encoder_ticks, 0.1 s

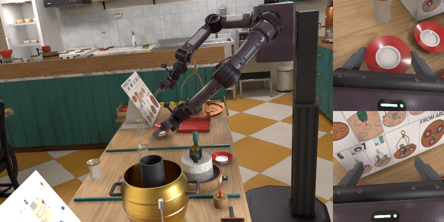R joints 94 7 -128 69 -43 -28 -16, 699 -71 175, 70 -11 -71, -16 -99 0, 110. L joints 45 44 -88 76 5 -16 -106, 625 194 31, 74 -26 -62, -33 -94 0, 94. Torso joints 819. Base. Camera 88 1716 651, 29 -91 -30, -96 -28 -10
3112,2125,591,2833,1557,1731,1864,110,2557,2547,1041,2907,2101,1861,839,94,819,0,0,2048

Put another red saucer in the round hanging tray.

3061,2172,615,2875,1684,1702,1676,110,2561,2597,1043,2961,2090,1867,842,88,819,0,0,2048
